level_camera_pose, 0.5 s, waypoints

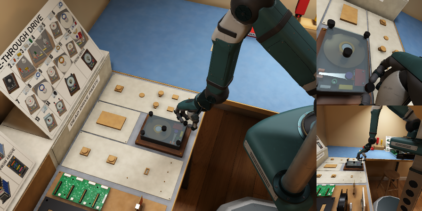R 101 1104 776, 0 97 -24, -64 18 75, 13, tips 17 27 107, 17 67 107, 6 43 74. Base. Camera 1145, 0 79 62, 100 0 0
R525776444500597476436518575013t500500500i500500500m500500500 B500500500

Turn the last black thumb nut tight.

R525776445521597513404518523014t500500499
